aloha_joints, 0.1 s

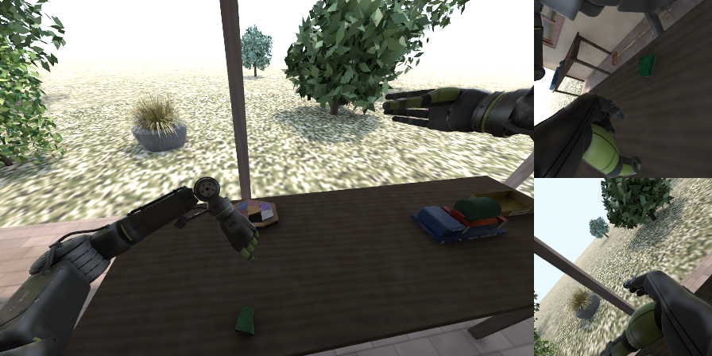R joints 65 49 -18 112 -114 67 -77, 534 -199 479, 40 90 -15, 91 -42 -8, 96, tips 15 -12 123, 21 106 124, 4 106 125, -13 107 122, -28 104 102. L joints 58 42 -60 98 105 -83 -95, 421 112 71, 22 -24 -95, 73 68 0, 43, tips 15 -7 125, 15 -87 126, 6 -44 74, -10 -40 66, -21 -39 59. Torso joints 398. Base. Camera 109 10 565, 81 10 -58, 12 -99 0
[1.016, 0.740, -1.039, 1.716, 1.835, -1.446, -1.654, 0.45, 0.015, -0.007, 0.125, 0.015, -0.087, 0.126, 0.006, -0.044, 0.074, -0.010, -0.040, 0.066, -0.021, -0.039, 0.059, 1.132, 0.862, -0.307, 1.950, -1.981, 1.177, -1.337, 1.00, 0.015, -0.012, 0.123, 0.021, 0.106, 0.124, 0.004, 0.106, 0.125, -0.013, 0.107, 0.122, -0.028, 0.104, 0.102, 0.398, 0.000, 0.000, 0.000]

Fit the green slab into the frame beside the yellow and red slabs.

[1.010, 0.740, -1.055, 1.771, 1.867, -1.521, -1.727, 0.46, 0.015, -0.007, 0.125, 0.015, -0.087, 0.126, 0.006, -0.044, 0.074, -0.010, -0.040, 0.065, -0.022, -0.039, 0.059, 1.129, 0.862, -0.306, 1.951, -1.981, 1.175, -1.337, 1.00, 0.015, -0.012, 0.123, 0.021, 0.106, 0.124, 0.004, 0.106, 0.125, -0.013, 0.107, 0.122, -0.028, 0.104, 0.102, 0.399, 0.000, 0.000, 0.000]
